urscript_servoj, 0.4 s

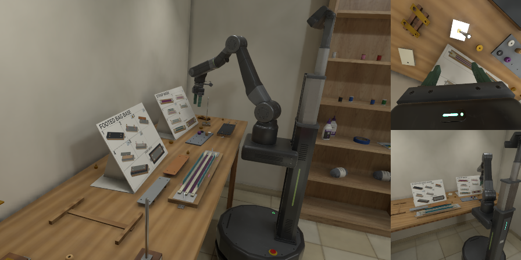R joints 24 42 72 3 64 119, 555 -280 159, 4 3 -100, -59 81 0, 76. Torso joints 447. Base. Camera 68 1531 571, 25 -92 -31, -96 -28 6
servoj([0.4163, 0.7387, 1.2550, 0.0480, 1.1239, 2.0774])
rq_move(78)
set_torso([0.447])
set_base([0.000, 0.000, 0.0000])

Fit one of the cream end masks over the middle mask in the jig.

servoj([0.5208, 0.8579, 1.0027, 0.0683, 1.2190, 2.2454])
set_base([0.000, 0.000, -0.0001])
